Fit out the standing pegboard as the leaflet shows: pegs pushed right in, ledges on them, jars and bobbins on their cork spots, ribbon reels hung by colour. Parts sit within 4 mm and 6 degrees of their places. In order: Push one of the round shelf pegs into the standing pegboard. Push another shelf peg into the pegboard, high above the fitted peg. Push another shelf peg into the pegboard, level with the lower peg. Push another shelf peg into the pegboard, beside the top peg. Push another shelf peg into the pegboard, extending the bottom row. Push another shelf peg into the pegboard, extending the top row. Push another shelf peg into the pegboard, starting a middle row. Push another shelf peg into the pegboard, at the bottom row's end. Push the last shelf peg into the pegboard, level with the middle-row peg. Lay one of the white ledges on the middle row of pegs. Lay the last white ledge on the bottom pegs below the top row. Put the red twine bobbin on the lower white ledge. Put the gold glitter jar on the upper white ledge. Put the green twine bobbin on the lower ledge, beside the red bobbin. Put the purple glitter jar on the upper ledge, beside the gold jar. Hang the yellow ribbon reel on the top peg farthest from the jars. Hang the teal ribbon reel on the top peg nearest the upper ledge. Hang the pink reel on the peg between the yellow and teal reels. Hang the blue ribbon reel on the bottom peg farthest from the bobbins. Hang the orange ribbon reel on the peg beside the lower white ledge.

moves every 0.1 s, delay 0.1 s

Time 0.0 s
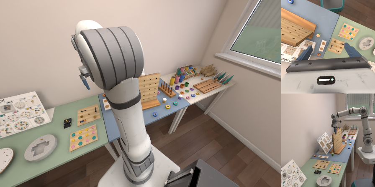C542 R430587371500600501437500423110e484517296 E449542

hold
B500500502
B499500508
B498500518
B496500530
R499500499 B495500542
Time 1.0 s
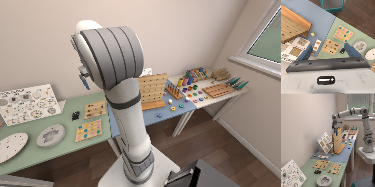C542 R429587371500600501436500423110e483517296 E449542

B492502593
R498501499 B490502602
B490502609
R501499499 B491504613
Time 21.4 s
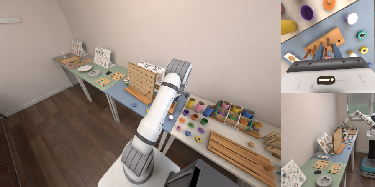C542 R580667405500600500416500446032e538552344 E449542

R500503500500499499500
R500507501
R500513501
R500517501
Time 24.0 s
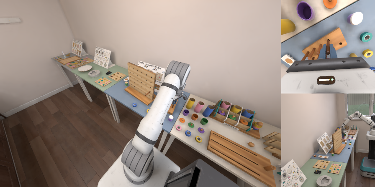C542 R579670405504600501416504446011e536552345 E449542

R480457496504502484500
R471455495506502479500
R462457496508500478500
R456460498509499479500
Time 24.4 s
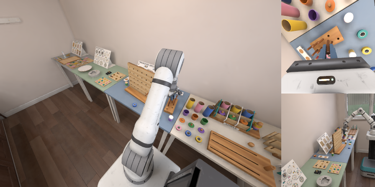C542 R568652404532594509420532450011e519535335 E449542

R452464500510498481500
R450467501512497482500
R448470503514496483500
R447472506516496483500
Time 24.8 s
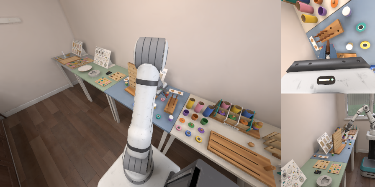C542 R546637404556579527435561455011e501525323 E449542

R447475509518495484500
R448477512519494484500
R451479514520494485500
R455482517521494486500
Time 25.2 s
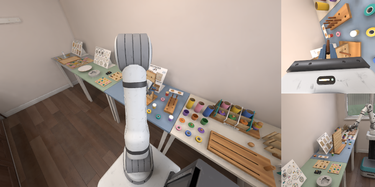C542 R523626409569553550456585471011e489524321 E449542

R462485519522495487500
R469487520523495488500
R478490521523495489500
R486492521522495491500
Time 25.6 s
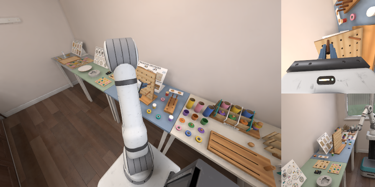C542 R508620417571520568474597499011e480530330 E449542

R497495520518496493500
R505497518513498495500
R508498513507499497500
R507499508
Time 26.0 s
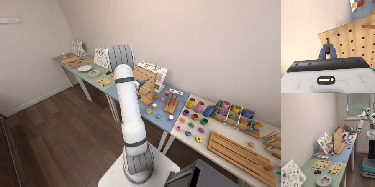C542 R508619424569500573481597517011e478536340 E449542

R505500503
R502500501
hold
hold
hold
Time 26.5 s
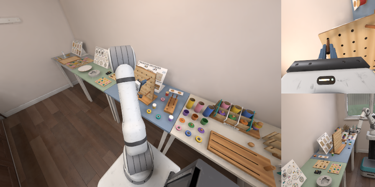C542 R509619426569500573482597518011e479537341 E449542

R502500501
R503500503
R505500506
R507500508
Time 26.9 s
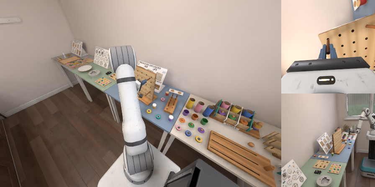C542 R511619427569500573482597517011e480537341 E449542

R507500508
R507499507
R507499507
R508500508
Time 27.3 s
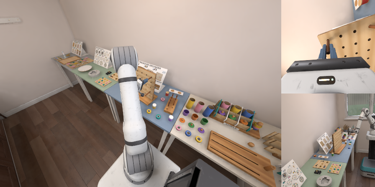C542 R514619430569500573482597518011e482538343 E449542

R508501509
R508500509501501500500
R506500506502501499500
R503501504502500498500
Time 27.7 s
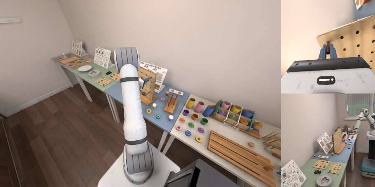C542 R517619434569498572482597519011e483539345 E449542

R501501501502500498500
hold
hold
R501500501500499499517
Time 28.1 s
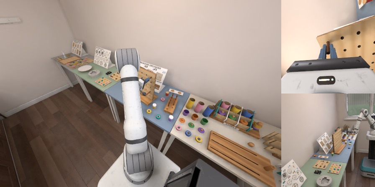C542 R517619434569496572484597521011e483540347 E449542

hold
R501500502500500500500
hold
hold
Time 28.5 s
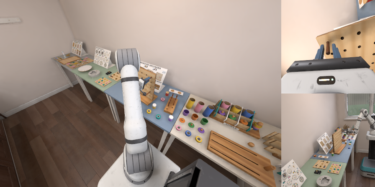C542 R517619434569495572485597521028e484541347 E449542

hold
R499500499
R496499495
R493499491
R487499485
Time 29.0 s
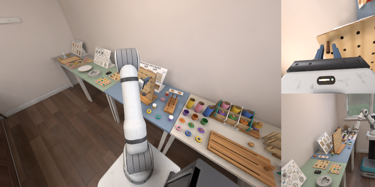C542 R516619432569496572485597521028e483540346 E449542

R482500479499500500504
R481502476496501502500
R486504477491502504500
R496507479485503507500
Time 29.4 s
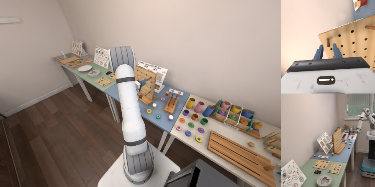C542 R508620423570502572482597514032e478536339 E449542

R505510481480504510500
R513512483478505512500
R519514486478506513500
R526516489478506514500
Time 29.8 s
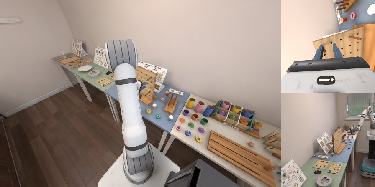C542 R513625416571535561466593486032e483528328 E449542

R531517490478505516500
R537518491480505517500
R541518494481505517500
R544519497482505517500
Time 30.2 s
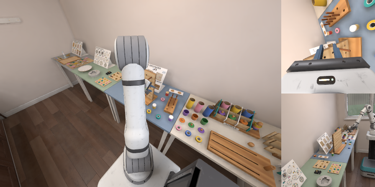C542 R529633412562567540443574464032e493526325 E449542

R546519498483504518500
R546520499485503518500
R545520501487502518500
R545524501487501519500
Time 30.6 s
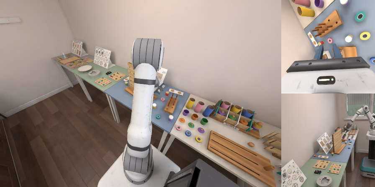C542 R549642412542588520425547454032e506530331 E449542

R544527501488501520500
R541533500489500522500
R535537499490498522500
R524537498493497518500
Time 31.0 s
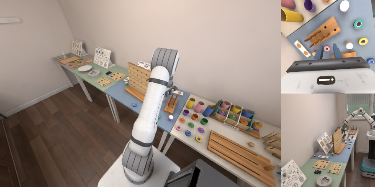C542 R567656411512599504415512448032e525543342 E449542

R514533498496498512500
R505522498498499506500
R501513499
R500505500
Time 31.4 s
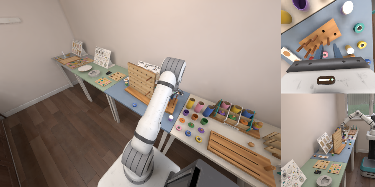C542 R571666411500600500416500446032e532551347 E449542

R500502500500500500500
R500500500
hold
hold
R499503500
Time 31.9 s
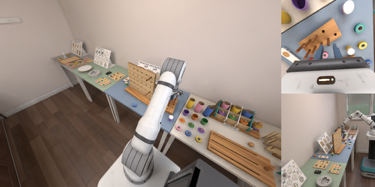C542 R571667411500600500416500446032e533551347 E449542

R499507500
R500513500
R500517500501499500500
R500519500
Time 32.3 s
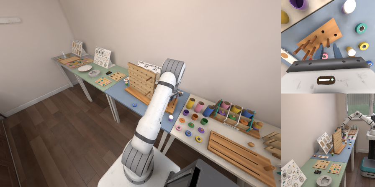C542 R571673411500600500416500446032e534554349 E449542

R499519500
R500517500
R500513500
R500508500
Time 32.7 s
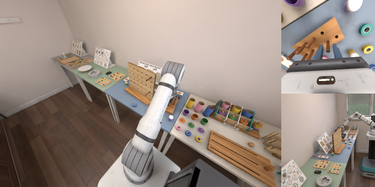C542 R571680411500600500416500446032e535558352 E449542

R500504500
R500502500
R500501500
R500500500500500500468
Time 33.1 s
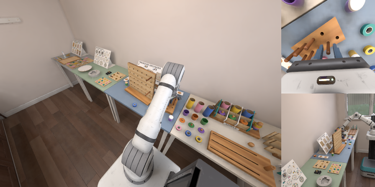C542 R571680411500600500416500446032e535558352 E449542

hold
hold
hold
hold
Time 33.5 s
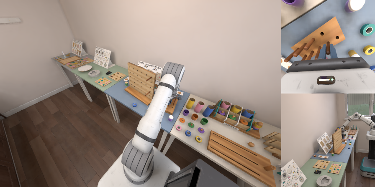C542 R571680411500600500416500446012e535558352 E449542

hold
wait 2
R499496500
R499492500
R500485500
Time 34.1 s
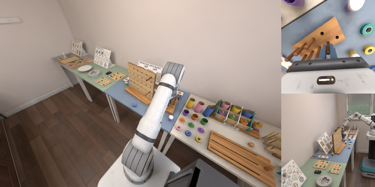C542 R571679411500600500416500446011e535557351 E449542

R499478500500501499500
R494472499500502495500
R487469498500502491500
R475468497502503486500
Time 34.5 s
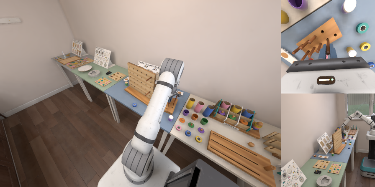C542 R568668410507600501415506448011e529549347 E449542

R463470496504503481500
R454476496505502480500
R449482497506501481500
R448489497508500482500
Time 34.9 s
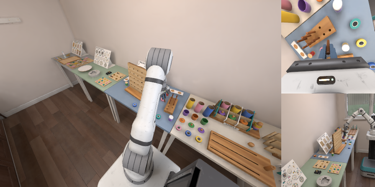C542 R549657409535593507419534452011e510537341 E449542

R448493498509498483500
R447497499510497484500
R446500501512496485500
R444503504514496485500
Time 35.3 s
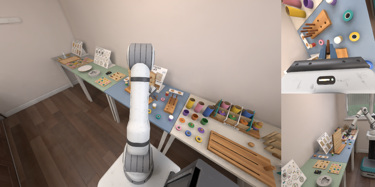C542 R525655409556580523433560456011e493534339 E449542

R443505506516495485500
R445506510518494485500
R447508514519494486500
R452509519520494487500
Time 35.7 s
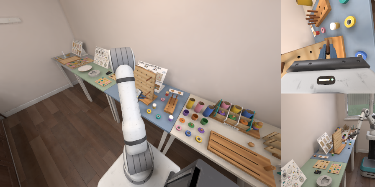C542 R498658414570553548455585472011e473542346 E449542

R457510524520493487500
R465510530521493488500
R474509535522494489500
R485507541522494490500
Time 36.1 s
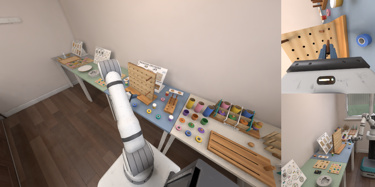C542 R484662428571522566472596498011e458560356 E449542

R494506545520495491500
R504504542516496493500
R510502534511497495500
R511500522506498498500
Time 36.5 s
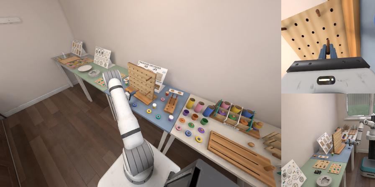C542 R485664443569502572481597516011e458577367 E449542

R509499512
hold
hold
R501500500
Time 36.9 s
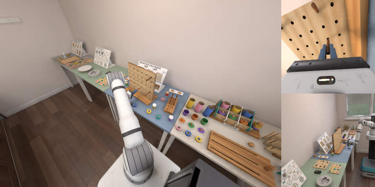C542 R487664446569500573481597518011e460579368 E449542

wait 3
R502499501
R504499503500500499500
R506500506
R507500507
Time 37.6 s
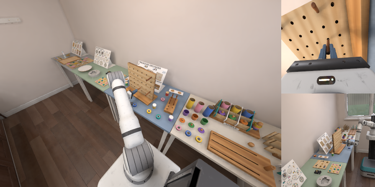C542 R488664447569500573482597518011e461579369 E449542

R507500507501500500500
R507500507
R507500508
R508500509
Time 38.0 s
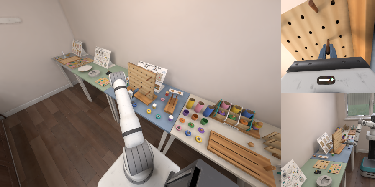C542 R492664450569499573482597519011e464580370 E449542

R509500509
R508500508
R506500506501500499500
R504501503502500498500
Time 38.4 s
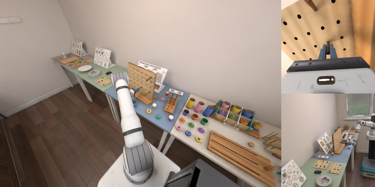C542 R495664454569499573482597519011e466582372 E449542

R502501501502500498500
R501500501501500499500
R501500501501500499500
hold
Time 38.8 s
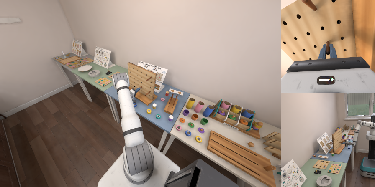C542 R495664454568495573485597521011e467584372 E449542

hold
hold
R502499501500500500517
hold
hold
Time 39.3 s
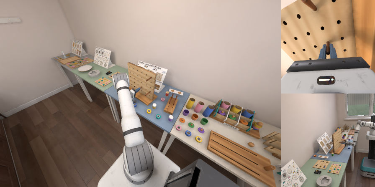C542 R496664454568495573485597521013e467584372 E449542

R501500501
hold
R499500500
R498499498
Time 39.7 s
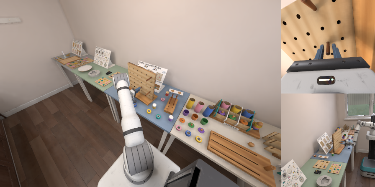C542 R496664454568494573485597521028e467584372 E449542

R495499494
R489500488
R483500481
R482499475497501501504
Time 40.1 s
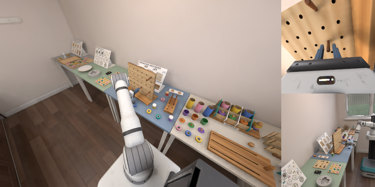C542 R491665449568495573485597521028e463583371 E449542

R485498470493502502500
R495497467488503504500
R508496466482505507500
R522493466479507509500
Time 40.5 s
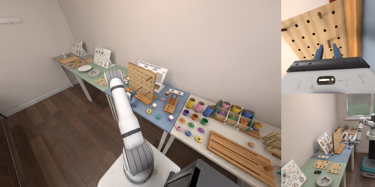C542 R489663436571511569480598505032e460570364 E449542

R533491468477508510500
R542490472477508512500
R549489475478508513500
R555489478479507515500
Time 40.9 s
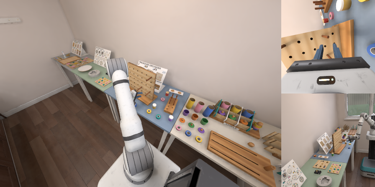C542 R505659423573544552462590477032e473550354 E449542

R557490481481507516500
R558490484483507516500
R558491487484506516500
R557492490486505517500
